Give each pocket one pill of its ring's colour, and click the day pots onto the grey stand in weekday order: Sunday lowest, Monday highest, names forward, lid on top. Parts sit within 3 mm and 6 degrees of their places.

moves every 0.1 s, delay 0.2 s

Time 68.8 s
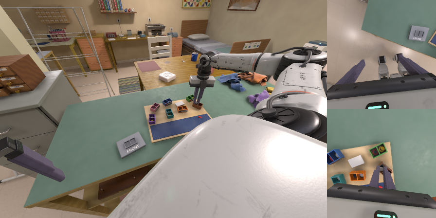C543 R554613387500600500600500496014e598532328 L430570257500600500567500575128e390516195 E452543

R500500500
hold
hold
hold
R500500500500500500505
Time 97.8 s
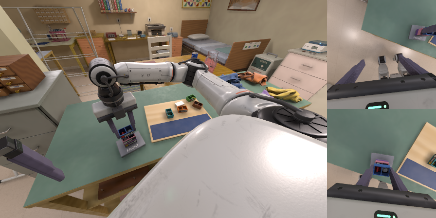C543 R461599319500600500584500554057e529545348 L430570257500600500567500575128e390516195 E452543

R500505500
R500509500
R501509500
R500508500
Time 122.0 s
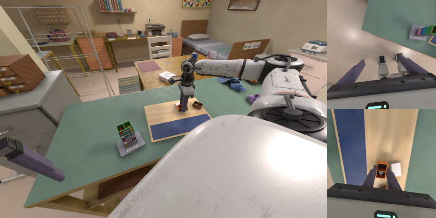C543 R530615375500600500485500599035e592538333 L430570257500600500567500575128e390516195 E452543

R470470476500495500500
R463471470499493500500
R459471467499493500500e475499516 Le500500500
R458471466499493500500e470497518
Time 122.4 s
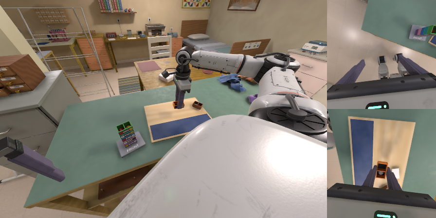C543 R522604369500600501481499598035e589538335 L430570257500600500567500575128e390516195 E452543

R458470466500493500500e466497518
R458472466500493500500e461496516
R458473467499492500500e458493515
R458476466499492500500
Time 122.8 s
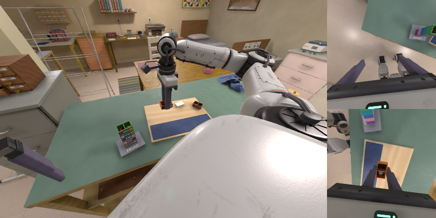C543 R501589352500600501469499595035e577537342 L430570257500600500567500575128e390516195 E452543

R458483466500493500500
R458490466500493501500
R459496466499493501500e455491503
R459499467499493500500e457486500
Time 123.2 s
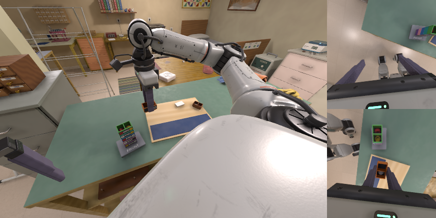C543 R483580337501600501458499591035e556534349 L430570257500600500567500575128e390516195 E452543

R461500469500493500500e457488497
R466500473500494501500
R477501482500496501500
R488502491
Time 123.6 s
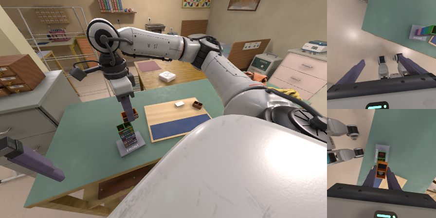C543 R465579323501600500449500586035e536529349 L431570257500600500567500575128e390516195 E452543

R496504497499499501500
R499506499
hold
hold
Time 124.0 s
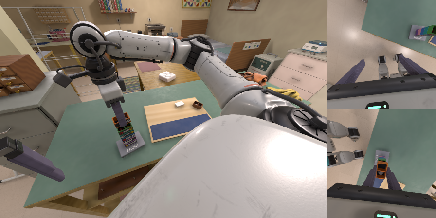C543 R461580320500600500446500584035e528529347 L430570257500600500567500575128e390516195 E452543

hold
R501505500
R501510500
R500510500
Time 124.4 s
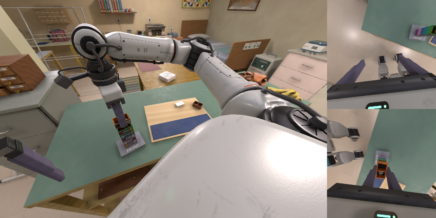C543 R461581320500600500446500584035e529530348 L430570257500600500567500575128e390516195 E452543

R500508500
R500508500
R501510500500500499500
R502516501500500498500
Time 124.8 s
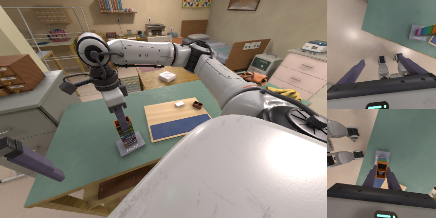C543 R461586319500600500446500584035e529532348 L430570257500600500567500575128e390516195 E452543

R503524501499500498500
R502519501499500498500
R502511501500500499500
R501505500
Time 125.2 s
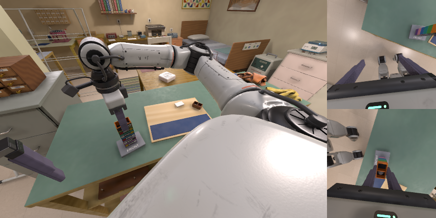C543 R460587320500600500446500584035e529533349 L430570257500600500567500575128e390516196 E452543

R500501500500500500500
R500499500
R500498500
hold
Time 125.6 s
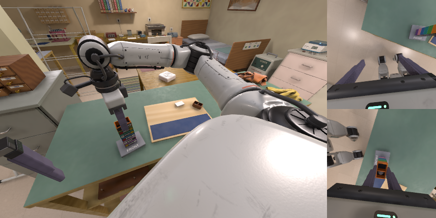C543 R461586319500600500446500584035e529532348 L430570257500600500567500575128e390516195 E452543

hold
R500498500500500500513
hold
hold
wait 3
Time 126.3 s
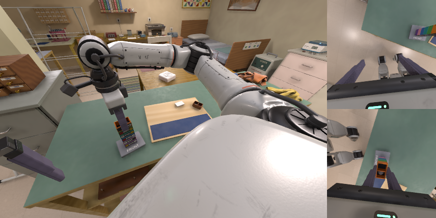C543 R461586319500600500446500584045e529532348 L430570257500600500567500575128e390516195 E452543

R500497500500500500522
R500490500
R501485500
R501484500
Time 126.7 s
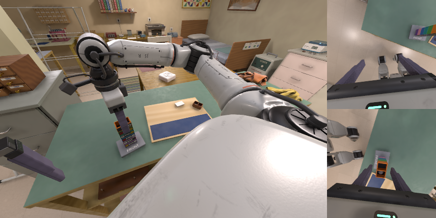C543 R461585319500600500446500584070e529532348 L431570257500600500567500575128e390516195 E452543

R507488505
R517494512500498500500
R529499520500496500500
R541500528500496499500
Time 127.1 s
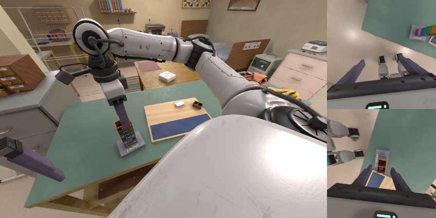C543 R463579321500600500446500584070e530529348 L431570257500600500567500575128e390516195 E452543

R549500533500495499500e556504501
R551500535500495500500e559503496
R551502535500495500500e558504491
R551505535500494499500
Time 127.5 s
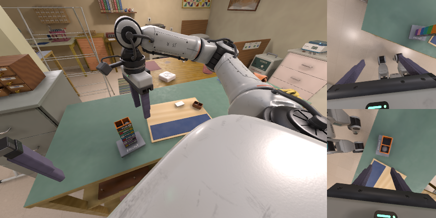C543 R479579332500600500441500581070e549531349 L430570257500600500567500575128e390516195 E452543

R551511535500494499500
R551519535500495499500
R551525535501495499500
R550527536501495499500
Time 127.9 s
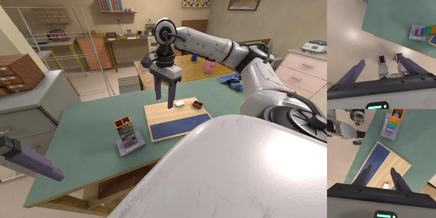C543 R504582349499600500433500575070e574533343 L430570257500600500567500575128e390516195 E452543

R550528536501494500500
R551528535500494500500
R551528535500495499500
R550528535501495499500
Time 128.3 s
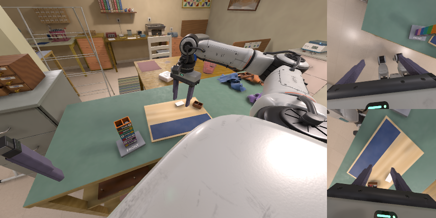C543 R524592363499600500428500570070e592536333 L430570257500600500567500575128e390516195 E452543

R548527534501494500500
R545525531501495500500
R535519524501496500500
R520511514
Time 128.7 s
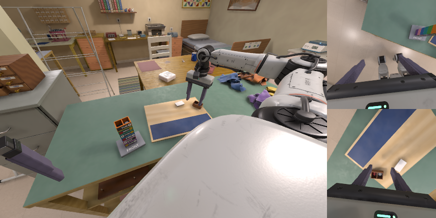C543 R546605378500600499423500564070e600535326 L430570257500600500567500575128e390516195 E452543

R508505507501499499500
hold
R500500500
hold
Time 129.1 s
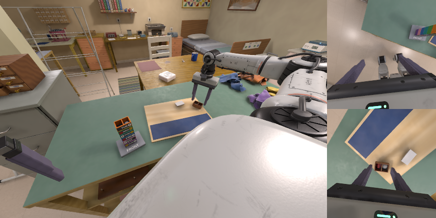C543 R557610385500600500420500561070e601535325 L430570257500600500567500575128e390516195 E452543

hold
R499505500
R499511500
R499515500
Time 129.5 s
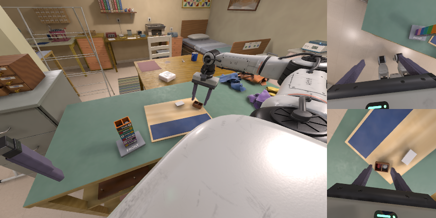C543 R557611385500600501421500561070e601535325 L430570257500600500567500575128e390516195 E452543

R500515500
R500512500
R500508500500500501478
R500504500
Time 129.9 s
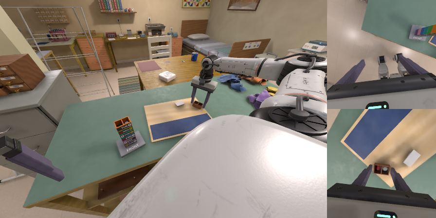C543 R557616385500600500421500561070e600535325 L430570257500600500567500575128e390516195 E452543

R500501500500500500500
hold
hold
hold
